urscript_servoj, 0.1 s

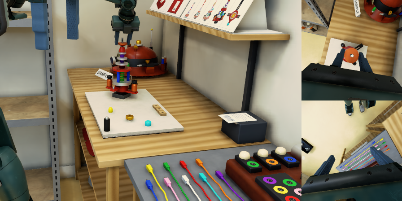R joints 116 46 -93 114 -67 97 -111, 381 -169 1176, 0 0 -100, 0 100 0, 110. L joints 51 102 -66 88 70 -86 -70, 248 714 1028, -24 43 -87, 87 49 0, 42. Torso joints 468. Base. Camera 659 -739 1273, -18 93 -32, 98 20 4
servoj([2.0203, 0.8071, -1.6253, 1.9932, -1.1751, 1.6887, -1.9400]) # right
rq_move(0) # right
servoj([0.8882, 1.7764, -1.1492, 1.5275, 1.2152, -1.4942, -1.2167]) # left
rq_move(158) # left
set_torso([0.468])
set_base([0.000, 0.000, 0.0000])

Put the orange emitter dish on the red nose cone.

servoj([0.8809, 1.7718, -1.1604, 1.5244, 1.2150, -1.4764, -1.2083]) # left
rq_move(178) # left
set_base([0.000, 0.000, 0.0003])
